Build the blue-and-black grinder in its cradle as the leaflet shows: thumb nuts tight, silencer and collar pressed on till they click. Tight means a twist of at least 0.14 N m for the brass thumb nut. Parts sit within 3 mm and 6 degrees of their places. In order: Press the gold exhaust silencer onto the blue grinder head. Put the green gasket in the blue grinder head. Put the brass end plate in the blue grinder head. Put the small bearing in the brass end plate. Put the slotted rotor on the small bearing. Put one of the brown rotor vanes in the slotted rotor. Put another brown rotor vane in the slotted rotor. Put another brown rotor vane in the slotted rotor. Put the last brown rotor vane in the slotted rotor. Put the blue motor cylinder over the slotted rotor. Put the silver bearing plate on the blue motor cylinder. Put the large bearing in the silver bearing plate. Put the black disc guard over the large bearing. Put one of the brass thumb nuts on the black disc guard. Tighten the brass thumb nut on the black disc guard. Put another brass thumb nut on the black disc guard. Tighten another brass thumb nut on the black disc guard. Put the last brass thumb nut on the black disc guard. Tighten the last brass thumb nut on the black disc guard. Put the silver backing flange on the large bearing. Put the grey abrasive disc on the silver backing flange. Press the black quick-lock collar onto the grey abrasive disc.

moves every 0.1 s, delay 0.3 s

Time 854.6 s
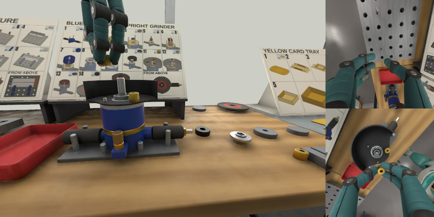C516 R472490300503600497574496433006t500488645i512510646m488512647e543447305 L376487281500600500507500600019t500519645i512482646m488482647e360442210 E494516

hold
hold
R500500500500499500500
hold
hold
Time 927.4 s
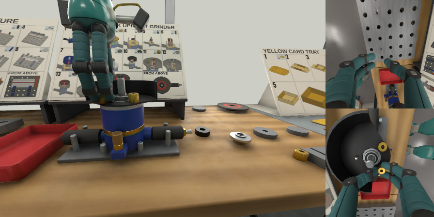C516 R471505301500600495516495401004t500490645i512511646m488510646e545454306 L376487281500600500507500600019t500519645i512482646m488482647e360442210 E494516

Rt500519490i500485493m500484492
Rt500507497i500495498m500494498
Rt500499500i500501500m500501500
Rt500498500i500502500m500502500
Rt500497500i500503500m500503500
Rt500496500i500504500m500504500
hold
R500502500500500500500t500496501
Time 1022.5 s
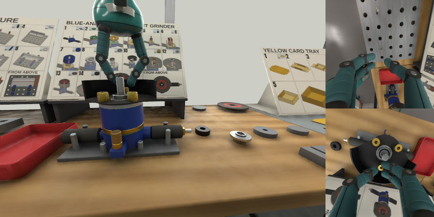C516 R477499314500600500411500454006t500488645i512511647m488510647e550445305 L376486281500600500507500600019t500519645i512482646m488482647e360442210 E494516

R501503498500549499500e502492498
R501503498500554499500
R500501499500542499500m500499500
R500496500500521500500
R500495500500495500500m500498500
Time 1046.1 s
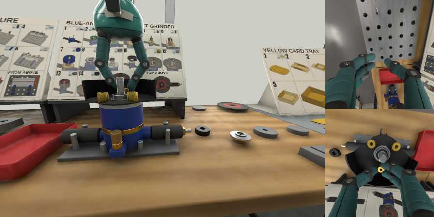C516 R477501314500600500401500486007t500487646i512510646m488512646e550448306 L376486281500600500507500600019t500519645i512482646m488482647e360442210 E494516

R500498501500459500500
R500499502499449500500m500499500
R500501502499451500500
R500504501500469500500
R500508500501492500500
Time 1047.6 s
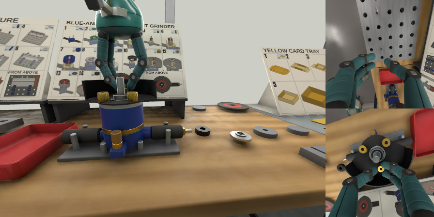C516 R477501314500600500401500512007t500488646i512511647m488512647e551448305 L376486281500600500507500600019t500519645i512482646m488482647e360442210 E494516

R500504501499469500500
R500508499500492500500
R500506499501520500500e501498500
R501504499500542499500e500493499
R501503498500552499500i500500501
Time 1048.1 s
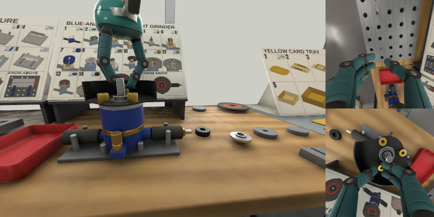C516 R477501314500600500420500440006t500488646i512511647m488511647e550451306 L376487281500600500507500600019t500519645i512482646m488482647e360442210 E494516

R501502498500551500500
R501499499500532500500
R501496500499509500500i500501501
R500496501499481500500m500499499
R500498501500459500500e499501500
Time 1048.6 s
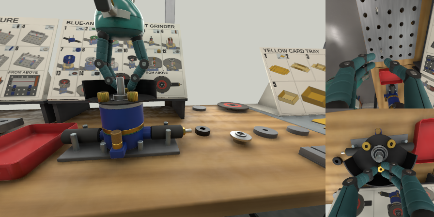C516 R477501314500600501400500504007t500487646i512511646m488512647e551448306 L376486281500600500507500600019t500519645i512482646m488482647e360442210 E494516

R500499501500449500500i500500499
R500500501500451500500
R500505501500469500500
R500508500500492500500
R500506499500520500500
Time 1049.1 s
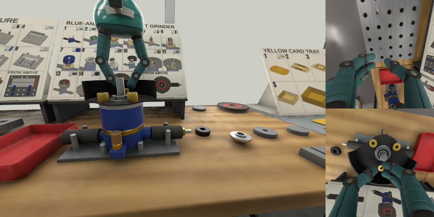C516 R477500314500600500407500463006t500488646i512511647m488511647e550449306 L376486281500600500507500600019t500519645i512482646m488482647e360442210 E494516

R501504499500542500500e502494499
R501503499500552499500
R500502498500551499500i500500501m500498501
R500498499500533500500
R501495500500509500500m500497500
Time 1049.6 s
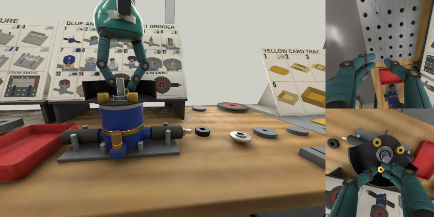C516 R477502314500600500406500466007t500487646i512511646m488512646e551450306 L376487281500600500507500600019t500519645i512482646m488482647e360442210 E494516

R501496501500481500500
R500498501500458500500m500497499
R500499501500449500500e499504501
R499499501500451500500m500499499
R500499500500469500500
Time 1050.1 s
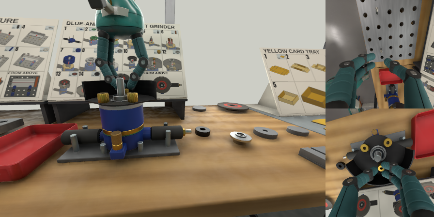C516 R477501314500600500400500501006t500488646i512511647m488511647e551449305 L376487281500600500507500600019t500519645i512482646m488482647e360442210 E494516

Ri500499499
R501500500500498500500
hold
Rm500500499
R500501500
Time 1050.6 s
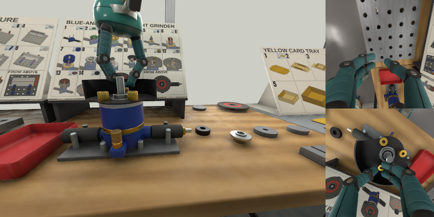C516 R477500314500600500420500439006t500488646i512511647m488510647e550450306 L376486281500600500507500600019t500519645i512482646m488482647e360442210 E494516

R500505500
R500508499500504500500m500499500
R500506499500522500500
R501503499500542500500e501494499
R501503498500552499500i500501501m500499501
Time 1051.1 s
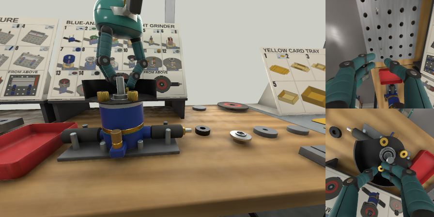C516 R477501314500600500420500440006t500488646i512511646m488511646e550451306 L376486281500600500507500600019t500519645i512482646m488482647e360442210 E494516

R500503498499550499500
R500499499499531500500
R501495500500508500500
R501496501500481500500
R500498501500458500500e501501500
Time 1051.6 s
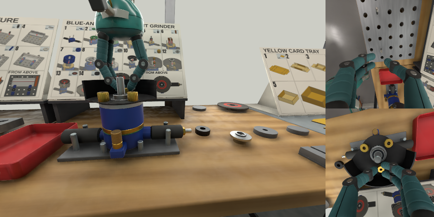C516 R477502314500600500400500504007t500487646i512511646m488512647e550449306 L376486281500600500507500600019t500519645i512482646m488482647e360442210 E494516

R499499501500449500500
R499500501500451500500
R500505501500469500500
R500508500500492500500
R501506499500520500500
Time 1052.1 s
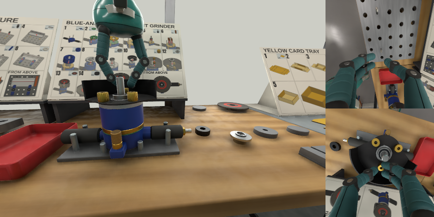C516 R477500314500600500411500455006t500488646i512511647m488511647e550449306 L376486281500600500507500600019t500519645i512482646m488482647e360442210 E494516

R501504499500542500500m500501500e501495499
R501504498500552499500i500499500
R501503498500551499500
R500499499499532500500
R500495500499509500500m500498499
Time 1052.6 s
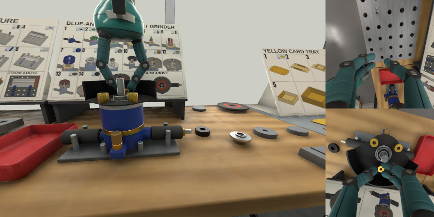C516 R477502314500600501403500476007t500488646i512511647m488512647e550451306 L376487281500600500507500600019t500519645i512482646m488482647e360442210 E494516

R501495501500481500500i500500499
R501497501500459500500m500498499e501500500
R500500501500449500500m500499500
R499501501500451500500i500500501
R500505501500469500500
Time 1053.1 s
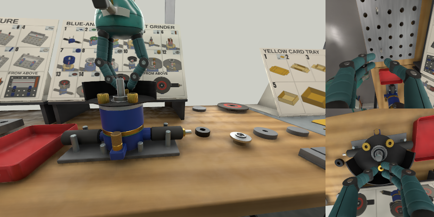C516 R477501314500600500400500500006t500488646i512511647m488511646e550450306 L376487281500600500507500600019t500519645i512482646m488482647e360442210 E494516

R500507500500492500500
R500506499500520500500
R501504499500542500500e500497500
R501503499500552499500i500501500m500500501e501493499
R501503498500551499500
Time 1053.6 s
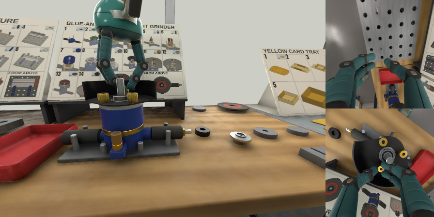C516 R477502314500600500417500444006t500488646i512510647m488511646e550452306 L376487281500600500507500600019t500519645i512482646m488482647e360442210 E494516

R500499499500533500500
R501496500500509500500
R501496501500481500500i500501500m500498500
R500497502500459500500m500497499
R499499502499449500500m500499499e498505501
